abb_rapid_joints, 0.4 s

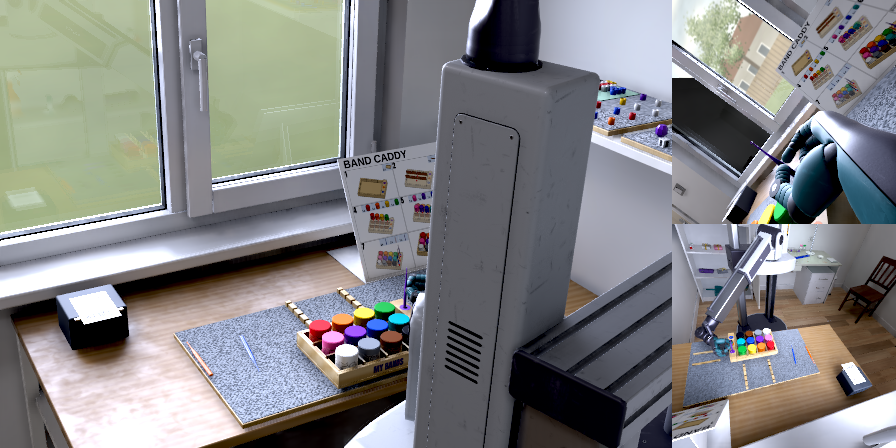R joints 60 61 289 103 -85 -29, 583 -476 105, 54 83 14, 83 -55 7, 0, tips 18 37 104, 20 55 103, 7 34 79, -8 30 72, -17 31 64. Torso joints 691. Base. Camera -476 795 1000, 64 -65 -41, -70 -71 3
MoveAbsJ [59.9,60.6,288.5,102.7,-85.5,-29.2], vmax, fine, tool0;
g_MoveTo 0.0;
Set_thumb [17.6,37.5,103.7];
Set_index [19.5,55.2,102.9];
Set_middle [6.6,33.9,78.6];
Set_ring [-8.3,29.8,72.0];
Set_little [-17.3,31.3,63.8];
Set_torso [691.4];
Set_base [0.0,0.0,0.0];

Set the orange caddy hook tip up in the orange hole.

g_MoveTo 4.4;
Set_thumb [17.5,30.6,103.9];
Set_index [18.4,63.5,104.9];
Set_middle [6.6,35.7,84.0];
Set_ring [-8.3,31.4,77.2];
Set_little [-17.8,31.8,66.9];
Set_base [0.1,0.1,0.0];
